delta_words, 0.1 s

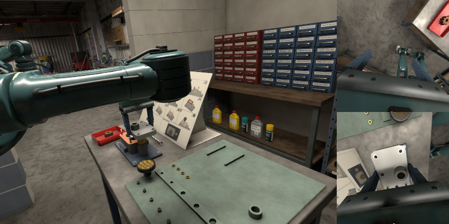R -128 268 635, -1 100 0, -85 -1 -53, 76. L -586 162 815, 0 100 0, 82 0 -58, 110. Base. Camera 376, -3 33 94, 99 10 0

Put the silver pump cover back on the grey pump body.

R left 30 away 28 tipaway 0 close 10
